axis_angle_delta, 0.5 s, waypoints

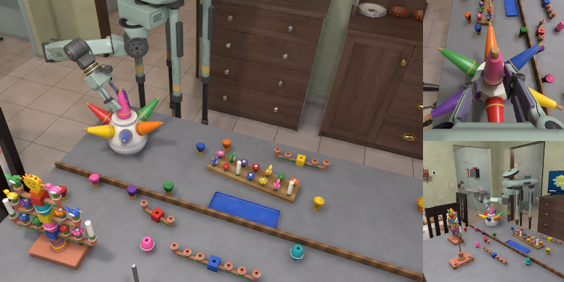R 572 276 219, -16 62 -77, 96 26 1, 40. Base. Camera 1292 1284 1085, -60 -45 -66, -63 78 3

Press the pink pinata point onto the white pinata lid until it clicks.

position: 0.0 0.0 0.2; rotation: 0.56 0.80 0.23 0.2; gripper: 5.3
base: 0.0 0.0 0.0
